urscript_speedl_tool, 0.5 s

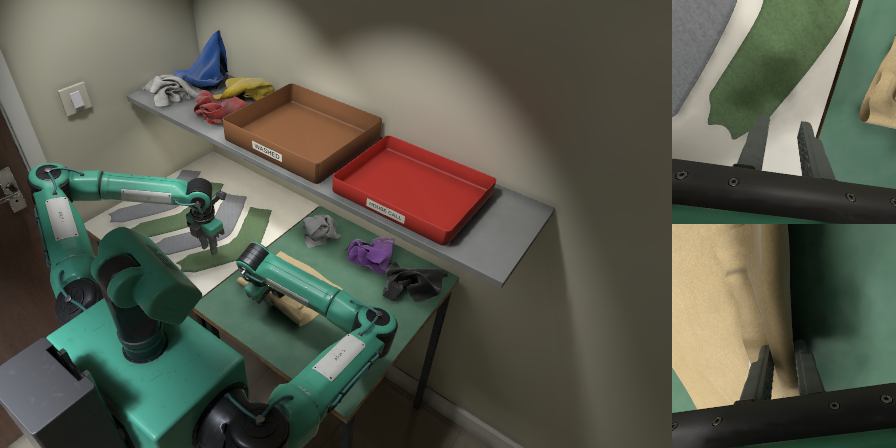R -152 1156 985, 16 97 20, -58 26 -77, 22. L -355 1089 1125, 0 100 0, 80 0 -60, 30. Base. Camera 1960, 2 66 75, 100 -3 0

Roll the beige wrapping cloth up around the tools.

speedl(in_tool([0.000, 0.015, -0.004, 0.00, 0.00, 0.00]), a=5) # right
rq_move(214) # right
speedl(in_tool([-0.001, 0.000, 0.000, 0.00, 0.00, 0.00]), a=5) # left
rq_move(186) # left
set_base([0.012, 0.000, 0.001])
